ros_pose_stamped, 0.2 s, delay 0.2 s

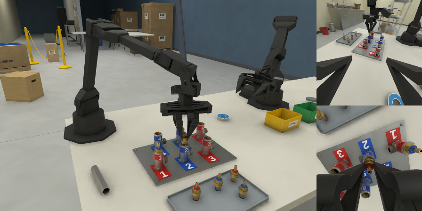R 382 -194 101, 0 0 -100, -16 -99 0, 16. L 251 132 159, 34 -86 -37, -92 -39 6, 66. Camera 918 -468 440, -88 30 -37, 33 95 0
right_pose: {position: {x: 0.3825, y: -0.1941, z: 0.1010}, orientation: {x: 0.997, y: -0.080, z: -0.002, w: 0.002}}
right_gripper: {position: 0.0159}
left_pose: {position: {x: 0.2515, y: 0.1324, z: 0.1595}, orientation: {x: 0.699, y: -0.445, z: 0.454, w: 0.329}}
left_gripper: {position: 0.0660}

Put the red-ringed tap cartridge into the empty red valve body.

right_pose: {position: {x: 0.3819, y: -0.1782, z: 0.1417}, orientation: {x: 1.000, y: -0.008, z: 0.003, w: -0.001}}
right_gripper: {position: 0.0111}
left_pose: {position: {x: 0.2514, y: 0.1323, z: 0.1592}, orientation: {x: 0.699, y: -0.444, z: 0.453, w: 0.330}}
